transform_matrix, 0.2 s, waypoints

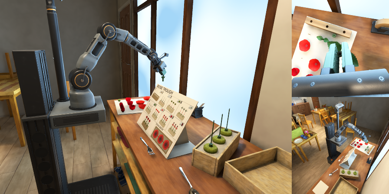R 655 140 309, 62 26 -74, 38 -92 -1, 10. Base. Camera 94 -1040 500, 32 90 -28, 94 -33 0
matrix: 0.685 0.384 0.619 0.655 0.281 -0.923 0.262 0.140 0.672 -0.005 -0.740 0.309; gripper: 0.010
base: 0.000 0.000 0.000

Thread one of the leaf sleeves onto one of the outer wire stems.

matrix: 0.706 0.318 0.633 0.646 0.233 -0.948 0.217 0.080 0.669 -0.006 -0.743 0.342; gripper: 0.000
